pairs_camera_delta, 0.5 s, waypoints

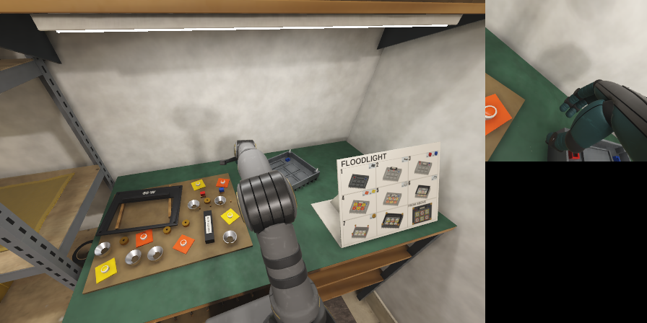R -15 18 817, -1 70 71, -8 -71 70, 35, tips 13 15 104, 17 63 105, 3 64 105. Base. Camera 619, 0 -79 -62

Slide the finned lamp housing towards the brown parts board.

position x=+114 y=+53 z=-78 rotation rx=-6.5 ry=+23.3 rz=+19.7 grip=+1 thumb thumb_x=+0 thumb_y=-1 thumb_z=+0 index index_x=+0 index_y=+0 index_z=+0 middle middle_x=+0 middle_y=-1 middle_z=+0 | base forward=+0 left=+0 turn_left=+0.0
